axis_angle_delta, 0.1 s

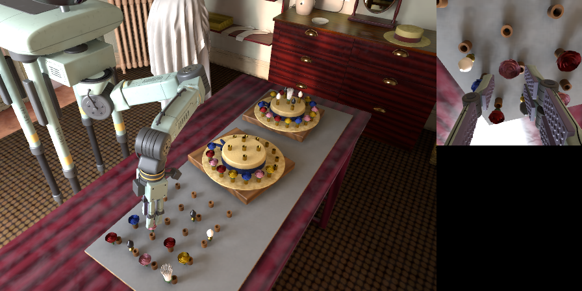R 658 -218 899, -6 -16 -99, 94 -35 0, 38. Base. Camera 1152 -604 1639, -44 64 -63, 82 57 1

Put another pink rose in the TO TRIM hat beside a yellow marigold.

position: 0.1 -0.1 -1.7
base: 0.0 0.0 0.0
